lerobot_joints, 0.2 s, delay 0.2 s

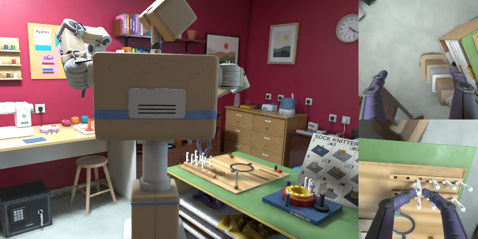R joints 85 32 -113 85 -63 -3 112, 410 -280 901, 1 0 -100, 85 52 0, 10, tips 0 -13 147, 0 14 148. L joints 129 20 -125 73 -83 40 -136, 454 281 1205, 0 0 -100, 0 -100 0, 126, tips 0 75 146, 0 -74 147. Torso joints 619. Base. Camera -1109 48 1380, 97 -12 -19, -12 -99 2
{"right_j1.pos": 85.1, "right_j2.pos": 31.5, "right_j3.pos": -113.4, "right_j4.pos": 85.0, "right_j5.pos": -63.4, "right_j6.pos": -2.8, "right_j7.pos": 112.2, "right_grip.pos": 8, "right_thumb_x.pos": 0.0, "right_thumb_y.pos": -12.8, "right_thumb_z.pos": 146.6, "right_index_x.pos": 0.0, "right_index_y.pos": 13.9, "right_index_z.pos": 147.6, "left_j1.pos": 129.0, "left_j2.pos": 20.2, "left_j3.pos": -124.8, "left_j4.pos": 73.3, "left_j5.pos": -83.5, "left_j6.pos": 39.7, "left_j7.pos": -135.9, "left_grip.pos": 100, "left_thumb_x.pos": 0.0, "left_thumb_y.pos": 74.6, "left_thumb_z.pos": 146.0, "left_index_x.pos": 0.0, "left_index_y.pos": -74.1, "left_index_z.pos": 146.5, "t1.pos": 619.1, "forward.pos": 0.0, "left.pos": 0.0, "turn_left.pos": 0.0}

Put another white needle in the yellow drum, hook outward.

{"right_j1.pos": 93.0, "right_j2.pos": 49.9, "right_j3.pos": -119.6, "right_j4.pos": 106.5, "right_j5.pos": -62.8, "right_j6.pos": -6.3, "right_j7.pos": 90.8, "right_grip.pos": 0, "right_thumb_x.pos": 0.0, "right_thumb_y.pos": 0.2, "right_thumb_z.pos": 140.2, "right_index_x.pos": 0.0, "right_index_y.pos": -7.0, "right_index_z.pos": 137.3, "left_j1.pos": 129.1, "left_j2.pos": 20.1, "left_j3.pos": -124.8, "left_j4.pos": 73.2, "left_j5.pos": -83.5, "left_j6.pos": 39.8, "left_j7.pos": -136.0, "left_grip.pos": 100, "left_thumb_x.pos": 0.0, "left_thumb_y.pos": 74.6, "left_thumb_z.pos": 146.0, "left_index_x.pos": 0.0, "left_index_y.pos": -74.1, "left_index_z.pos": 146.5, "t1.pos": 618.5, "forward.pos": 0.0, "left.pos": 0.0, "turn_left.pos": 0.0}
